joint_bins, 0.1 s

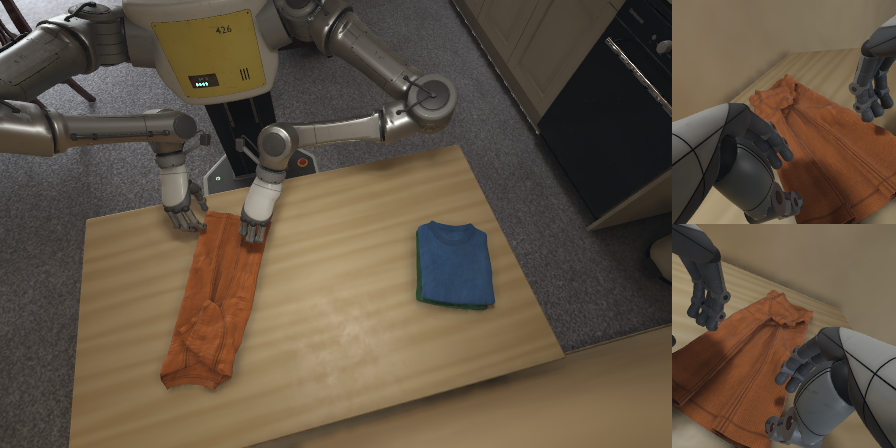R joints 106 45 -110 144 -134 82 -30, 432 -121 67, 10 16 -98, 96 -29 5, 37, tips 14 24 134, 25 77 135, 7 77 135, -11 77 131. L joints 72 52 -87 139 29 -65 93, 494 6 75, -3 -19 -98, -89 46 -6, 36, tips 14 -25 134, 25 -77 135, 6 -77 135, -11 -78 131. Torso joints 577. Base. Camera 926 111 871, -44 11 -89, 23 97 0

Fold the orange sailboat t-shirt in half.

127 126 129 127 128 129 129 92 128 128 128 128 128 128 128 128 128 128 128 128 125 127 127 130 123 123 133 89 128 128 128 128 128 128 128 128 128 128 128 128 128 128 128 128
